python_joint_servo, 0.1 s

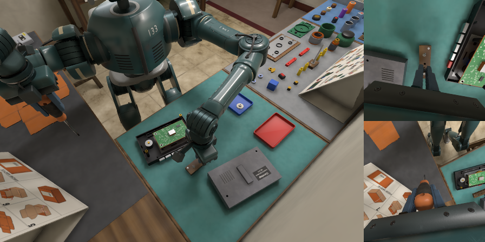R joints 130 70 -89 121 -54 116 -122, 291 -295 250, -3 0 -100, -3 100 0, 32. L joints 97 18 -96 79 -83 87 -25, 512 56 51, -1 0 -100, -100 -8 1, 8. Torso joints 264. Base. Camera 756 -77 676, -53 18 -83, 39 92 -5
right.servo_j([2.273, 1.226, -1.545, 2.109, -0.947, 2.028, -2.133])
right.gripper.move(0.032)
left.servo_j([1.687, 0.319, -1.681, 1.387, -1.443, 1.522, -0.435])
left.gripper.move(0.008)
torso.move(0.264)
base.move(0.000, 0.000, 0.000)

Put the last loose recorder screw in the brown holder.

right.gripper.move(0.001)
left.servo_j([1.661, 0.321, -1.694, 1.394, -1.465, 1.493, -0.430])
left.gripper.move(0.000)
